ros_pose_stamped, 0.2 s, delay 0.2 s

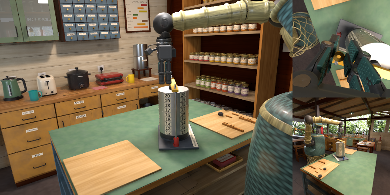R 611 116 342, 0 1 -100, 92 -39 0, 22. Camera -212 561 529, 88 -38 -27, -41 -91 -6
pose: {position: {x: 0.6110, y: 0.1157, z: 0.3425}, orientation: {x: -0.833, y: -0.553, z: -0.002, w: 0.002}}
gripper: {position: 0.0223}

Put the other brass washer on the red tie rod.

pose: {position: {x: 0.6080, y: 0.1073, z: 0.3419}, orientation: {x: -0.833, y: -0.553, z: -0.002, w: 0.002}}
gripper: {position: 0.0153}
